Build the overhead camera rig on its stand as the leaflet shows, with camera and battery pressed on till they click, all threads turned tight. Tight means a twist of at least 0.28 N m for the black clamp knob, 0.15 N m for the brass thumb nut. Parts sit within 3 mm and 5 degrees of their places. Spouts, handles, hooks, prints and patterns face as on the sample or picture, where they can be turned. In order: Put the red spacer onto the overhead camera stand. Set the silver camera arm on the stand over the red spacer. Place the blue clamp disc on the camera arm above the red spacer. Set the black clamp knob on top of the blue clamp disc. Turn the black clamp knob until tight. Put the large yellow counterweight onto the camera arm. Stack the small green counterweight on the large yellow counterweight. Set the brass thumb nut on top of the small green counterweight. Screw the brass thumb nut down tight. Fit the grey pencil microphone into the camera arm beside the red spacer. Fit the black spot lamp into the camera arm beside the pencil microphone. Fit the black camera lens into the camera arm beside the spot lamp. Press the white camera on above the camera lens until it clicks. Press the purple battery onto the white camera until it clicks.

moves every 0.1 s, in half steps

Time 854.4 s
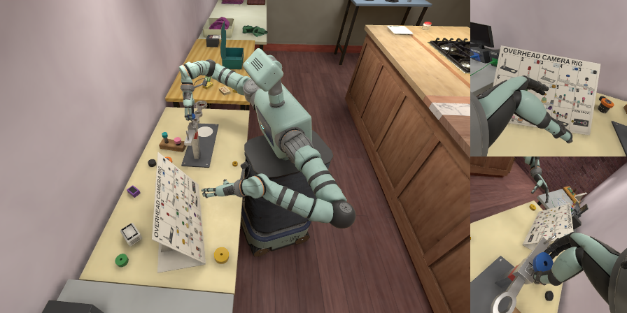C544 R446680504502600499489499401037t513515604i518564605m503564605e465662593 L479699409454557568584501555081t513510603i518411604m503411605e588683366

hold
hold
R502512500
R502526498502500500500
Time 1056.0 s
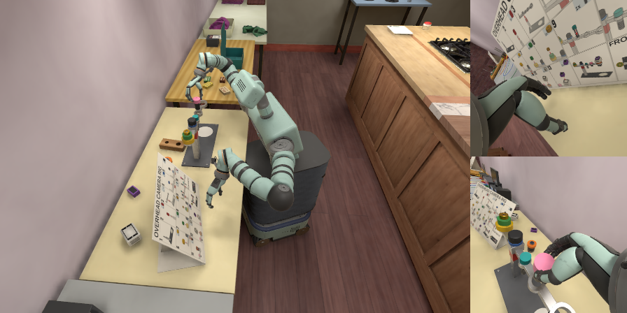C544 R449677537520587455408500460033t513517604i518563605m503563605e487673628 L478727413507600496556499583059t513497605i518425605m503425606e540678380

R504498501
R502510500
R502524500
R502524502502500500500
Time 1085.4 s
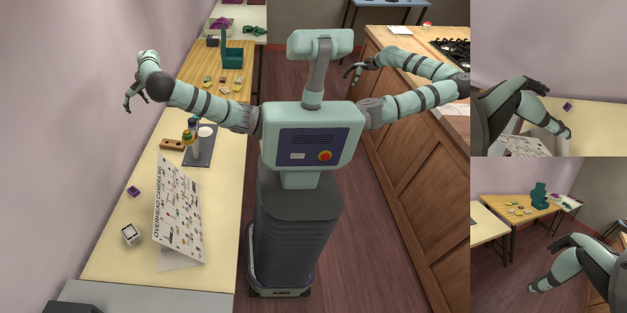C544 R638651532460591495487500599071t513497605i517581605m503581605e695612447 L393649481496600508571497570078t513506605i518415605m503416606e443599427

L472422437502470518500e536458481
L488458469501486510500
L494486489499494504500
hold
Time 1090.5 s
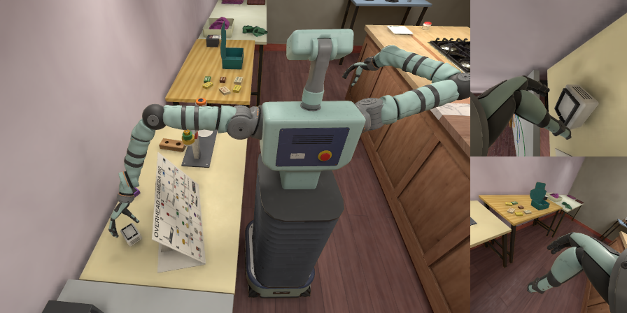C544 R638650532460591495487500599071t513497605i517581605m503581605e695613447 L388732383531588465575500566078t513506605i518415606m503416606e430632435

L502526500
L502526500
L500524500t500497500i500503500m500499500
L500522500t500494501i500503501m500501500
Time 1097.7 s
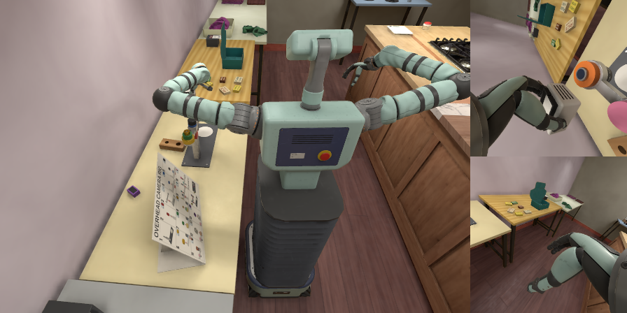C544 R638651533460591495487500599071t513497605i517581605m503581605e695613447 L442676553449586500503501400052t514492605i518427606m503427605e433631461

L594504552496532488500
L558498529497520494500
L525496509499508496500
hold
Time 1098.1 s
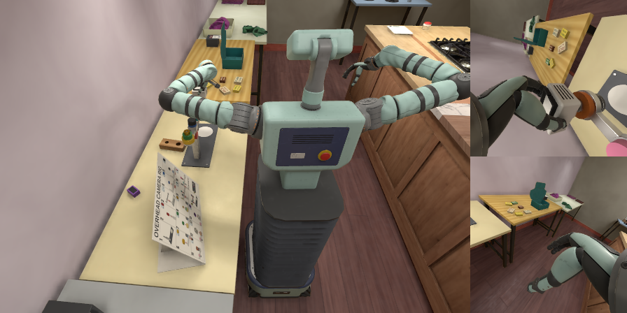C544 R638651533460591495487500599071t513497605i517581605m503581605e695613447 L452677559453588504491500400052t514492605i518427606m503427605e435637469

hold
hold
hold
hold
hold
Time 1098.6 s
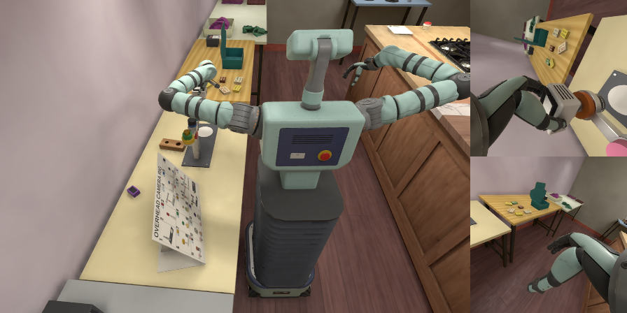C544 R638651533460591495487500599071t513497605i517581605m503581605e695613447 L452677559453588504490500400052t514492605i518427606m503427605e435637469

L499494494
hold
Lt499478496i499513499m501509499
hold
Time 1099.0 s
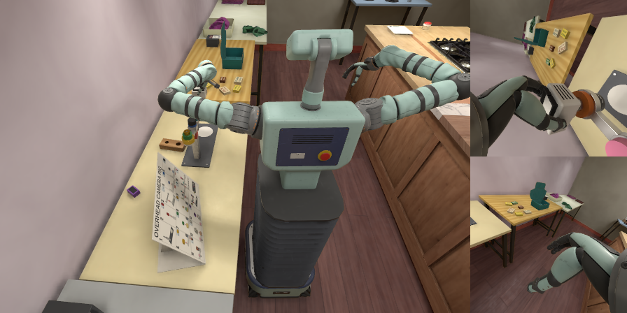C544 R638651533460591495487500599071t513497605i517581605m503581605e695613447 L452677559453588504490500400053t513492605i518427606m504427605e435636469

hold
L502510500500500502500t501473495i499516499m500510499
L504522497499502504500t503461489i499525496m500515497
L504522497t503460488i499526495
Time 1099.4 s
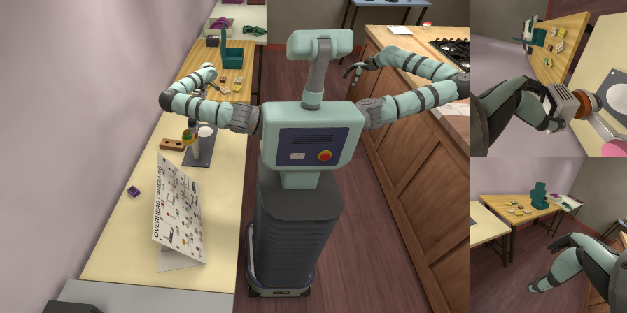C544 R638651533460591495487500599071t513497605i517581605m503581605e695613447 L452680559452587504490499401052t513492604i518427606m504427605e435638469

L502516498t503458487i499528495m500518497
L502514498
L501512496
L499510496
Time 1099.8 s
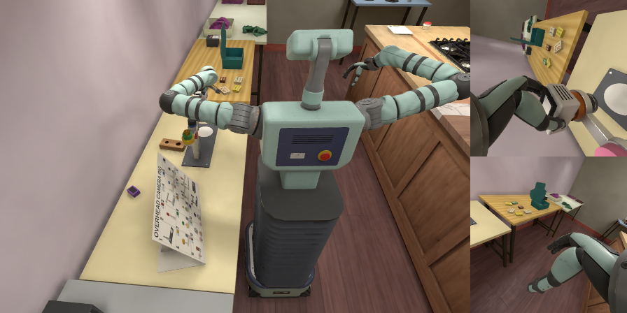C544 R638650532460591495487500599071t513497605i517581605m503581605e695613447 L453684559452587505490499401051t512492605i517428605m503427606e435639469

L500512498
L500516498
L498516498
L498518498
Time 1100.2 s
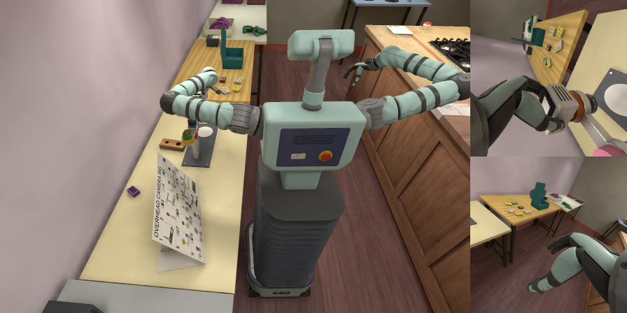C544 R638651532460591495487500599071t513497605i517581605m503581605e695613447 L453684559451587505490500401051t510492604i516428605m503427606e435640470

L498520498t506458486
L496522499
L496524499
L496528499
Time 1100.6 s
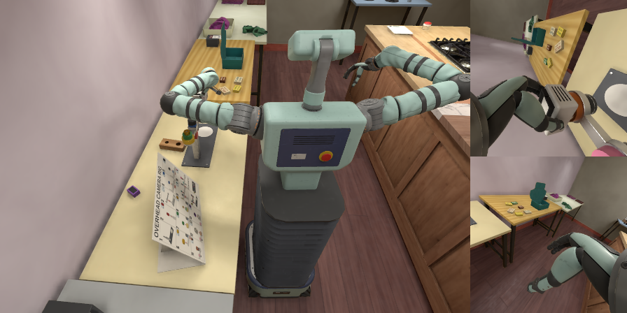C544 R639651532460591495487500599071t513497605i517581605m503581605e695613447 L453685559451587506490501400051t509491604i515428605m502427606e435641470

L496530499
hold
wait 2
L494520499
L494510499
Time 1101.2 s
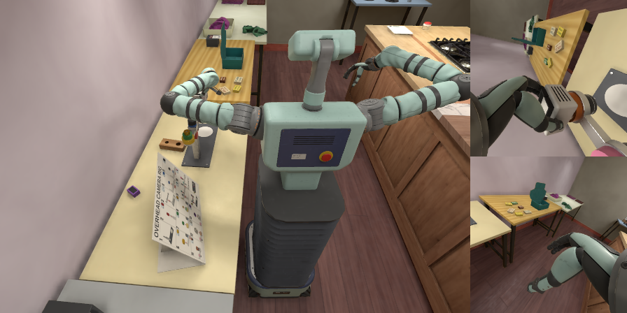C544 R639651532460591495487500599071t513497605i517581605m503581605e695613447 L453685559451587506490501400051t509491604i515428605m502427606e435641470

L494502499
L496494499
L498486498
L498480498
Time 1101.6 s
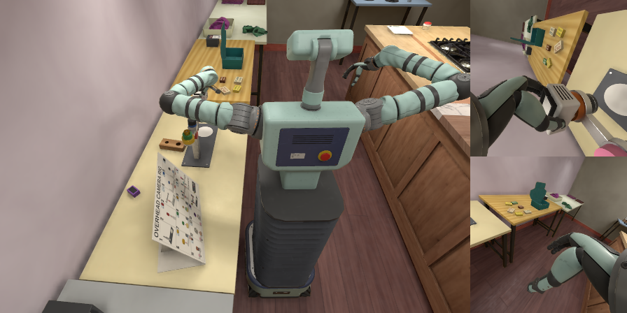C544 R638651533460591495487500599071t513497605i517581605m503581605e695613447 L453684559452587504490499401051t513492604i517428605m503428606e435640469

L499482496
Lt502458486m500516496
hold
hold
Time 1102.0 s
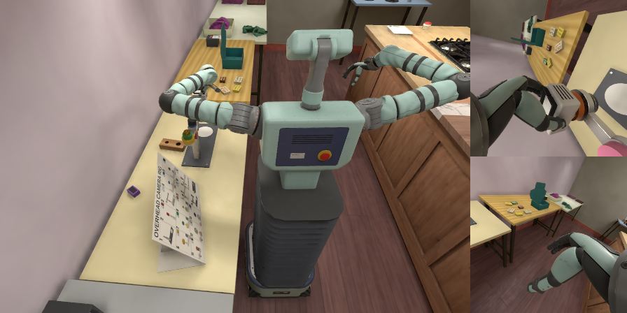C544 R638650533460591495487500599071t513497605i517581605m503581605e695613447 L452682559452588504490499401051t513492604i517428606m503428606e435639469

L502494498
hold
L502498498500500502500
L502504498
L504504497t501458486
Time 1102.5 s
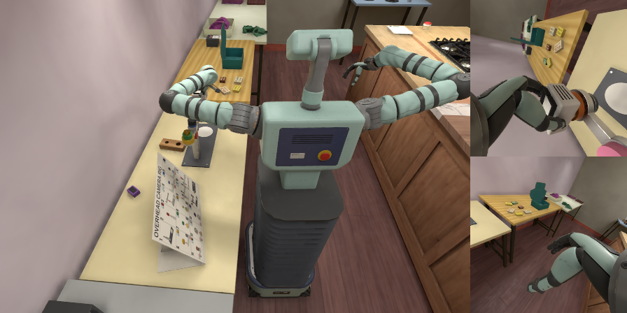C544 R638650533460591495487500599071t513497605i517581605m503581605e695613447 L452683559451587504490499401051t513492604i517428605m503428606e435639469

L504502497500502502500
hold
hold
hold
L500498498t500478497i500514499m501509499
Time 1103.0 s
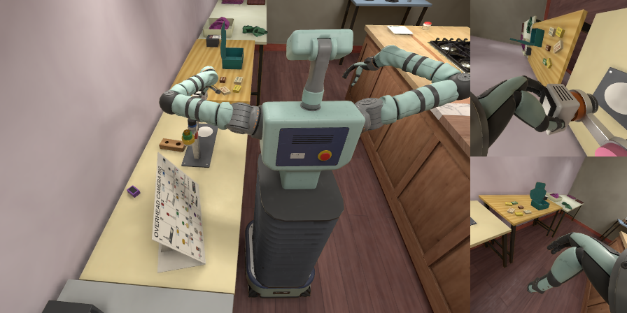C544 R638650533460591495487500599071t513497605i517581605m503581605e695613447 L453684559450587505489499401051t511492604i517428605m503427606e435640470

Lt501500500i500500501m500501500
Lt500501500i500499500m500499500
Lt500501500i500498500m500498500
Lt500501500i500498500m500498500
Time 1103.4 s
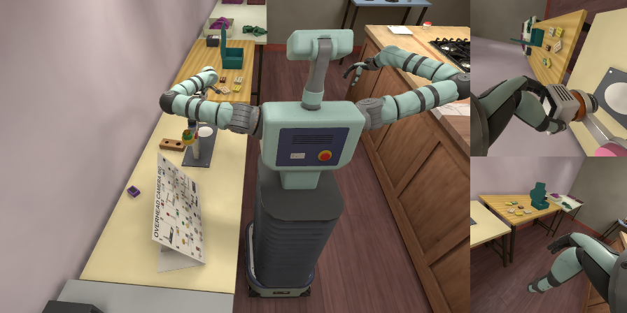C544 R638651533460591495487500599071t513497605i517581605m503581605e695613447 L452684559450587505489499401057t512495604i517425606m503425606e435640470

Lt500501500i500497500m500497500
Lt500509499i500492500m500492500
Lt501510500i501490500m500490500
Lt501507500i501494500m500494500
Lt501502500i501499499m500499499
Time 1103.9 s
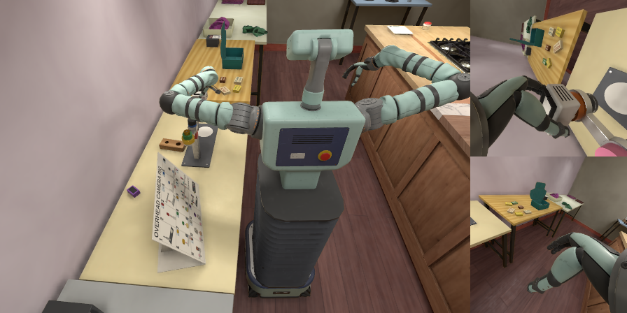C544 R638651533460591495487500599071t513497605i517581605m503581605e695613447 L453684559450587505489499401076t512504604i518415606m503416606e435640470

Lt500499501i500503500m500503500
Li500503500m500502500
Lt500499500
Li500501500
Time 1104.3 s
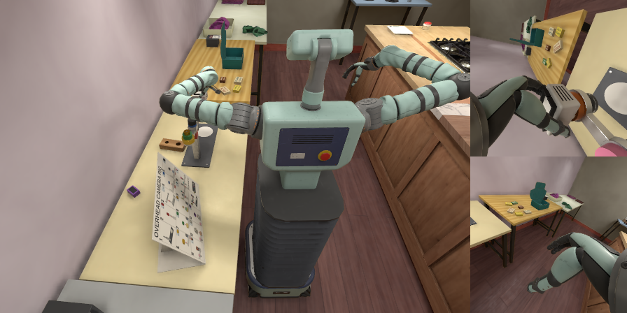C544 R638651533460591495487500599071t513497605i517581605m503581605e695613447 L453684559450587505489499401072t512504605i518419606m503419605e435640470

hold
L500486498
L500464498
L497448490502496500500t500495500i500504500m500504500
